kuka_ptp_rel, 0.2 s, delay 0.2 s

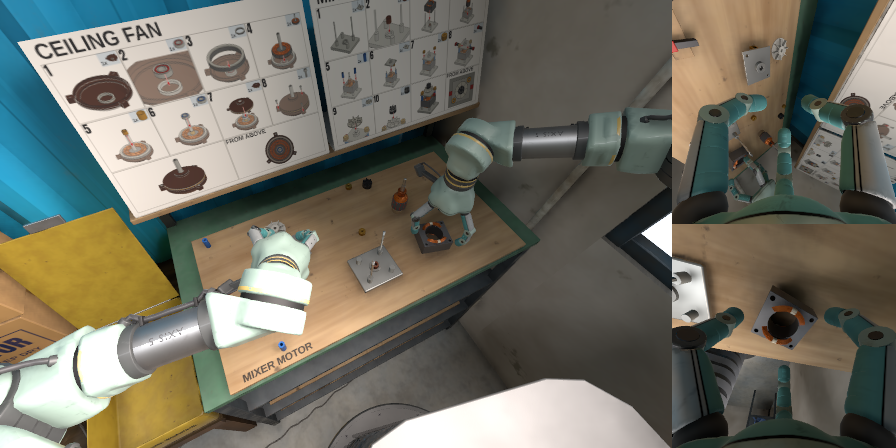R joints 90 28 -112 82 -109 81 -57, 558 -180 89, -1 0 -100, -6 -100 0, 99, tips 0 -58 146, 50 29 147, -50 29 147. L joints 67 47 -81 134 58 -103 -21, 525 176 195, 74 -6 -67, 51 69 50, 46, tips 0 31 147, 27 -15 146, -27 -15 146. Torso joints 388. Base. Camera 209 150 683, 56 -13 -82, -24 -97 -1

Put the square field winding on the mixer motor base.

R: PTP_REL {A1 -1.19, A2 -0.38, A3 -0.06, A4 -0.90, A5 -0.29, A6 -0.95, A7 0.15}
R: GRIP(100.0)
L: GRIP(45.8)
